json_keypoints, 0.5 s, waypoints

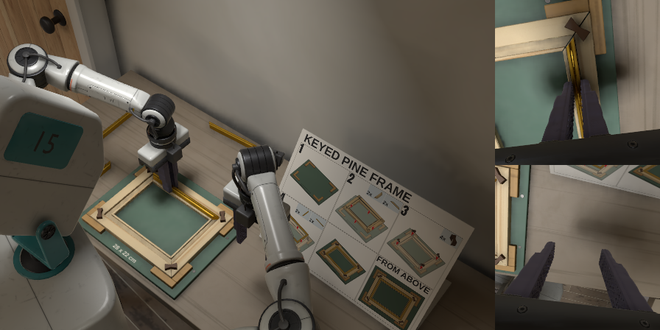R 450 -80 1019, 0 0 -100, 32 -95 0, 64. L 422 267 891, 0 0 -100, 96 28 0, 11. Base. Camera 52 -653 2071, 36 55 -75, 83 -56 -1
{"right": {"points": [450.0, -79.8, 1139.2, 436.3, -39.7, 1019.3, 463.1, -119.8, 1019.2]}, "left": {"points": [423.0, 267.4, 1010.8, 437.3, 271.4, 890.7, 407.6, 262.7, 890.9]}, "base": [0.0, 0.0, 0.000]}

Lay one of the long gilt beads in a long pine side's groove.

{"right": {"points": [450.0, -79.9, 1139.2, 436.4, -39.9, 1019.3, 463.1, -120.0, 1019.2]}, "left": {"points": [423.0, 266.6, 1009.7, 449.3, 274.8, 889.6, 395.6, 259.1, 889.8]}, "base": [-0.1, 0.1, 0.000]}
